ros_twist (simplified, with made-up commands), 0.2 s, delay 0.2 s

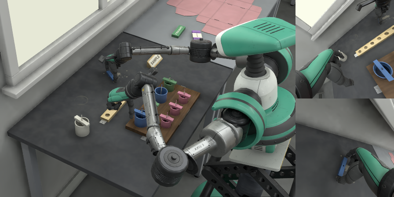R 731 -81 15, 2 -1 -100, 83 -56 2, 47, tips 15 3 124, 15 89 125, 7 43 74, -10 40 66, -21 39 60. L 503 235 138, 0 0 -100, -100 1 0, 58, tips 15 3 124, 15 -97 125, 7 -44 74, -10 -40 66, -22 -39 59. Base. Camera -67 1250 1191, 31 -70 -65, -89 -46 7

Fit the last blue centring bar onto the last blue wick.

right_twist: {linear: {x: 0.001, y: 0.000, z: 0.016}, angular: {x: 0.00, y: 0.00, z: 0.00}}
right_gripper: {position: 0.032}
right_thumb: {thumb_x: -0.004, thumb_y: 0.011, thumb_z: -0.002}
right_index: {index_x: -0.004, index_y: 0.001, index_z: -0.001}
right_middle: {middle_x: 0.000, middle_y: 0.000, middle_z: 0.000}
right_ring: {ring_x: 0.000, ring_y: 0.000, ring_z: 0.000}
right_little: {little_x: 0.000, little_y: 0.000, little_z: -0.006}
left_twist: {linear: {x: 0.000, y: 0.000, z: 0.000}, angular: {x: 0.00, y: 0.00, z: 0.00}}
left_gripper: {position: 0.058}
left_thumb: {thumb_x: 0.000, thumb_y: 0.000, thumb_z: 0.000}
left_index: {index_x: 0.000, index_y: 0.000, index_z: 0.000}
left_middle: {middle_x: 0.000, middle_y: 0.000, middle_z: 0.000}
left_ring: {ring_x: 0.000, ring_y: 0.000, ring_z: 0.000}
left_little: {little_x: 0.000, little_y: 0.000, little_z: 0.000}
cmd_vel: {linear: {x: 0.000, y: 0.000}, angular: {z: 0.00}}
